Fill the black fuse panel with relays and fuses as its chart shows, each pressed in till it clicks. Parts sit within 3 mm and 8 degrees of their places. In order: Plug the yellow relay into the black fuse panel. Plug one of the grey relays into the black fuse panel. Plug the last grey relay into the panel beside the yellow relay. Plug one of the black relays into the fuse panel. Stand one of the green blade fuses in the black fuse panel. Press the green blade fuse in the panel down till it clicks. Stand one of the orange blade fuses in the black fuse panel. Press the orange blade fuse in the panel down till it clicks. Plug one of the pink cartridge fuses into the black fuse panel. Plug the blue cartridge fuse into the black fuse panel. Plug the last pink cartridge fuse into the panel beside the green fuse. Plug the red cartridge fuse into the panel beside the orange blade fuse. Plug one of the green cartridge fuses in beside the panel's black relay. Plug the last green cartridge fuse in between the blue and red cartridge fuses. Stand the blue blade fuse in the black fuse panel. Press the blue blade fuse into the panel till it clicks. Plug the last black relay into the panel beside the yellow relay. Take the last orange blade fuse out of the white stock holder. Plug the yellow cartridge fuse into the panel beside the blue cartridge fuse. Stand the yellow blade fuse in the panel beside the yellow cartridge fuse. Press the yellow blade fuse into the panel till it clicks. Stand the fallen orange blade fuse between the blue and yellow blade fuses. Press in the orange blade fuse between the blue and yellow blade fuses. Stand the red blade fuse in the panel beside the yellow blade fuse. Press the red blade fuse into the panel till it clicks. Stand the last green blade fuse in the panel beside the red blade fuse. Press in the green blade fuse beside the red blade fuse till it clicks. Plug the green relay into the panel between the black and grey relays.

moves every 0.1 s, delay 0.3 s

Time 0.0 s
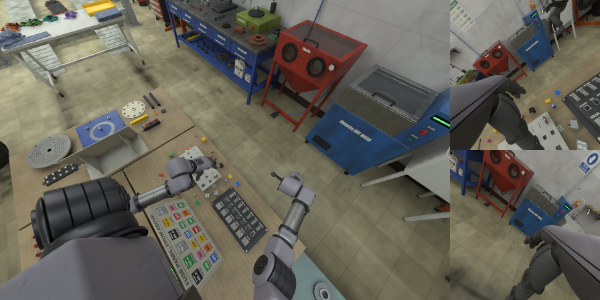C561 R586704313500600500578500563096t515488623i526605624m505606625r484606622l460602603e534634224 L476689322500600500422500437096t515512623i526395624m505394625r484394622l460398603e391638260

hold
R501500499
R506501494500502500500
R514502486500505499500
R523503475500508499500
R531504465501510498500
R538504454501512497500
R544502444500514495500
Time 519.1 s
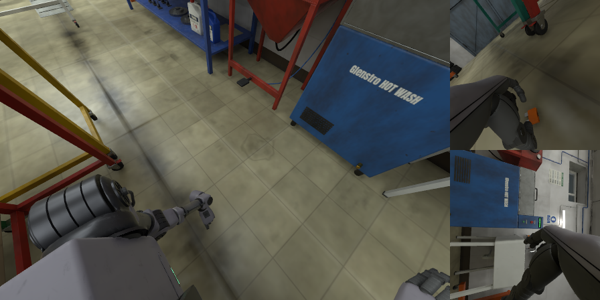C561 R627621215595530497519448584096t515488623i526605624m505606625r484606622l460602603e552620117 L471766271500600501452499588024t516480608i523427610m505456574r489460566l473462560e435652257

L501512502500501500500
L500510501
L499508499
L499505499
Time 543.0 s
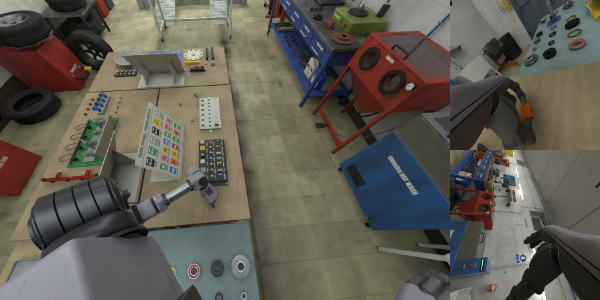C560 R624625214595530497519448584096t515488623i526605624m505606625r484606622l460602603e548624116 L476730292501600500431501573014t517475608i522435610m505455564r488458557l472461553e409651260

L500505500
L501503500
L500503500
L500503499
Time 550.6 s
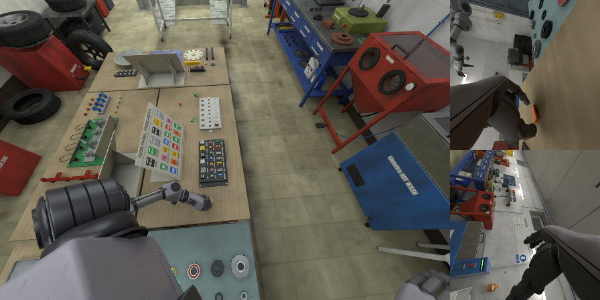C560 R624625214595530497519448584096t515488623i526605624m505606625r484606622l460602603e548624116 L473726291560571538436513576023t515480624i523427625m505457574r489460566l473463560e384637258

Lt501501500
Lt502501500
hold
Lt503502501i500499500
hold
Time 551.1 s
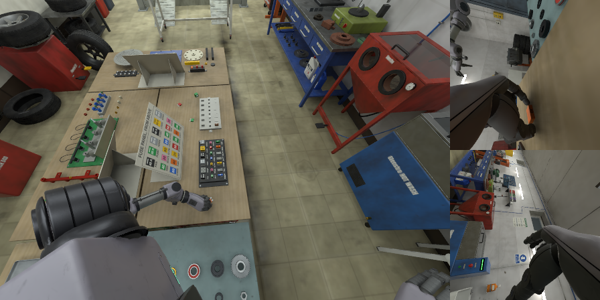C560 R624625214595530497519448583096t515488623i526605624m505606625r484606622l460602603e548624116 L473729291560571538436513576023t513479624i523427625m505457574r489460566l473463560e386638257

Lt503500500i500501500
Lt502496500i500504500
hold
Li500505500
Lt501496500i499505500
Lt501496500i499505500
Lt501496500i499506500
Lt501496500i499507499
Lt501496500i499508499
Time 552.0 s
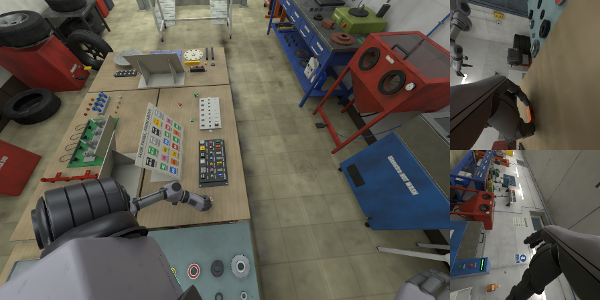C560 R624625214595530497519448584096t515488623i526605624m505606625r484606622l460602603e548624116 L474729291560571538436513576019t514476624i523429626m505457574r489460566l473463560e386638257

Lt500496500i499508499
Lt501498499i500506498l500500499
Lt501494498i499511497m500500498r500500498l500500498
Lt502490497i499515496m500500497r500500497l500500497
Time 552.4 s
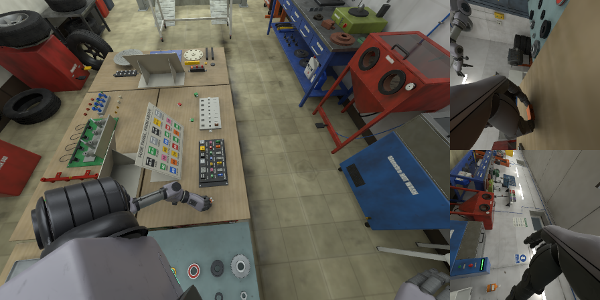C560 R624625214595530497519449584096t515488623i526605624m505606625r484606622l460602603e548624116 L474729291560571537437514576014t514472624i522431626m505457574r489460566l473463560e386638258

Li499514496m500500497r500500497
Lt501490498m500500497r500500497l500500498
L499500501m500500497r500500497l500500498
L499497501m500500497r500500497l500500498
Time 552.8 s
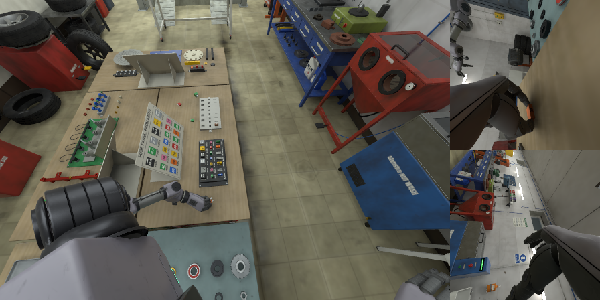C560 R624625214595530497519448584096t515488623i526605624m505606625r484606622l460602603e548624116 L474729291560571537437514576012t515471624i522432626m505456573r489460564l473462558e386638258

L499492501i499512497m500500497r500500497l500500498
L500488500t502492498i499508498m500500497r500499497l500499498
L500484500t503495499i500504499m500500497l500499498
L500481500i500505499m500499498r500498499l500499499
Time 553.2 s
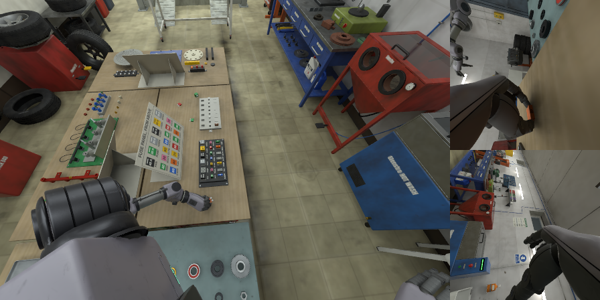C560 R624625214595530497519449584096t515488623i526605624m505606625r484606622l460602603e548624116 L474728291560571538436513576012t513472624i522434625m505456569r489460561l473462555e386638257

L500481500t502494499m500499500r500499501l500499500
L500483500m500500501
L500490500
hold
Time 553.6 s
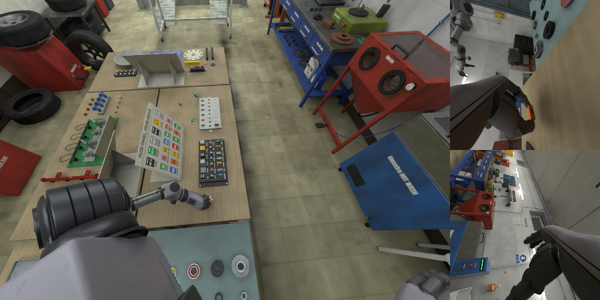C560 R624625214595530497519448584096t515488623i526605624m505606625r484606622l460602603e548624116 L473722291560571538436513576013t515473624i522433626m505456565r488459558l473461553e382635258

hold
hold
Lt500491498i499509498
Lt500488497i499512497m500500499r500500499l500500499
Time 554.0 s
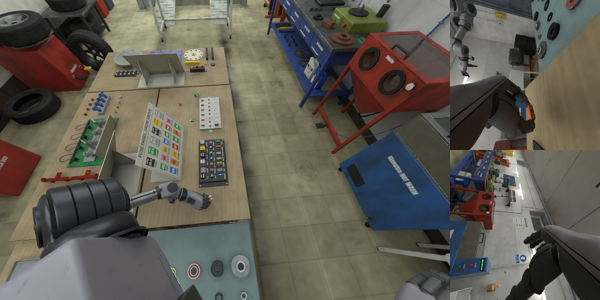C560 R624625214595530497519449584096t515488623i526605624m505606625r484606622l460602603e548624116 L473717291560571538436513576013t515473624i522433626m505456566r488458559l473461553e379632258

Lt501487497i499513497m500499498r500499498
Ll500499498
Lt503487497m500499498r500499498
hold
hold
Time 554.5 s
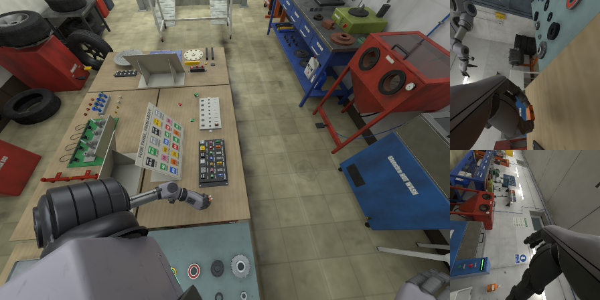C560 R624625214595530497519448584096t515488623i526605624m505606625r484606622l460602603e548624116 L473717291560571538436513576012t513472624i522434626m505456565r488458558l472461553e379632258

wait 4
L501498504496499501500
L503496509492497503500
L505494515488495504500
L506493517485494505500
